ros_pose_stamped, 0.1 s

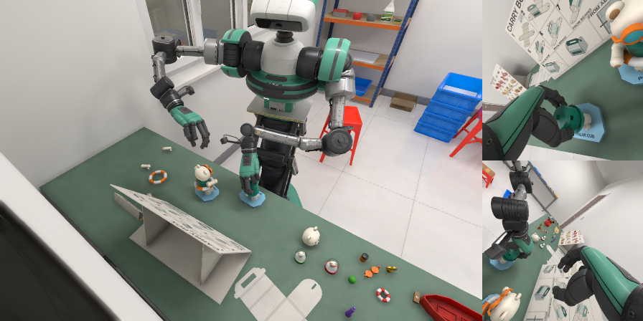R 472 -149 1116, 27 25 -93, 18 94 30, 36, tips 14 21 124, 24 73 125, 7 73 125, -10 41 66, -21 40 59. L 408 20 906, -6 24 -97, -98 -18 1, 43, tips 15 -17 124, 24 -75 125, 6 -76 125, -10 -43 56, -22 -42 51. Base. Camera 983 248 1619, -66 -31 -68, -40 92 -2
right_pose: {position: {x: 0.4720, y: -0.1490, z: 1.1162}, orientation: {x: 0.108, y: 0.977, z: 0.140, w: 0.123}}
right_gripper: {position: 0.0362}
right_thumb: {thumb_x: 0.0145, thumb_y: 0.0214, thumb_z: 0.1240}
right_index: {index_x: 0.0239, index_y: 0.0725, index_z: 0.1254}
right_middle: {middle_x: 0.0065, middle_y: 0.0726, middle_z: 0.1251}
right_ring: {ring_x: -0.0101, ring_y: 0.0406, ring_z: 0.0659}
right_little: {little_x: -0.0211, little_y: 0.0395, little_z: 0.0590}
left_pose: {position: {x: 0.4075, y: 0.0201, z: 0.9058}, orientation: {x: -0.763, y: 0.634, z: 0.101, w: 0.076}}
left_gripper: {position: 0.0432}
left_thumb: {thumb_x: 0.0152, thumb_y: -0.0170, thumb_z: 0.1244}
left_index: {index_x: 0.0240, index_y: -0.0745, index_z: 0.1255}
left_middle: {middle_x: 0.0060, middle_y: -0.0760, middle_z: 0.1252}
left_ring: {ring_x: -0.0100, ring_y: -0.0431, ring_z: 0.0556}
left_little: {little_x: -0.0219, little_y: -0.0416, little_z: 0.0506}
base: {forward: 0.0000, left: 0.0000, turn_left: 0.000}

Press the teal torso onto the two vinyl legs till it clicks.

right_gripper: {position: 0.0366}
right_index: {index_x: 0.0239, index_y: 0.0730, index_z: 0.1254}
right_ring: {ring_x: -0.0098, ring_y: 0.0402, ring_z: 0.0653}
right_little: {little_x: -0.0215, little_y: 0.0395, little_z: 0.0584}
left_pose: {position: {x: 0.4075, y: 0.0201, z: 0.9044}, orientation: {x: -0.763, y: 0.634, z: 0.101, w: 0.076}}
left_gripper: {position: 0.0285}
left_thumb: {thumb_x: 0.0183, thumb_y: -0.0571, thumb_z: 0.1104}
left_index: {index_x: 0.0217, index_y: -0.0529, index_z: 0.1196}
left_middle: {middle_x: 0.0054, middle_y: -0.0557, middle_z: 0.1190}
left_ring: {ring_x: -0.0103, ring_y: -0.0425, ring_z: 0.0558}
left_little: {little_x: -0.0213, little_y: -0.0411, little_z: 0.0510}
base: {forward: 0.0000, left: -0.0002, turn_left: 0.000}
